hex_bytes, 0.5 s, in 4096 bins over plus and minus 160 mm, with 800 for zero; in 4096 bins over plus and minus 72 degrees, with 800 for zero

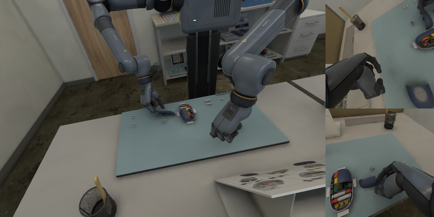R -74 469 575, 53 84 5, -51 36 -78, 3, tips 17 36 124, 25 67 125, 6 43 75, -13 40 66. L 162 423 354, 30 94 16, 83 -34 44, 6, tips 17 -30 107, 25 -62 109, 6 -44 75, -13 -40 66. Base. Camera 1259, -9 63 77, 99 14 0

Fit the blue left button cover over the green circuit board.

8247E683E8047FB802F91800800800800800800800800800800800800800800800800800800EFA800800800800800800800800800800800800800800800
